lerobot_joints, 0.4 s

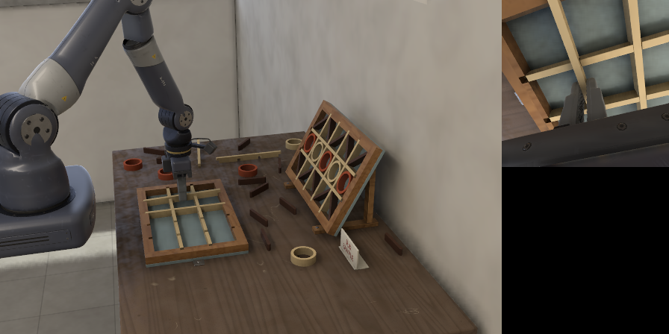R joints -33 56 100 0 24 33, 393 219 31, 0 1 -100, 0 -100 -1, 7. Torso joints 587. Base. Camera 258 -1248 755, 20 89 -41, 97 -22 -2
{"j1.pos": -33.3, "j2.pos": 55.8, "j3.pos": 99.7, "j4.pos": 0.3, "j5.pos": 24.1, "j6.pos": 33.0, "grip.pos": 7, "t1.pos": 587.4, "forward.pos": 0.0, "left.pos": 0.0, "turn_left.pos": 0.0}

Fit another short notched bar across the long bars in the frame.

{"j1.pos": -33.2, "j2.pos": 57.5, "j3.pos": 98.9, "j4.pos": 0.7, "j5.pos": 23.5, "j6.pos": 32.6, "grip.pos": 0, "t1.pos": 586.9, "forward.pos": 0.0, "left.pos": 0.0, "turn_left.pos": 0.0}
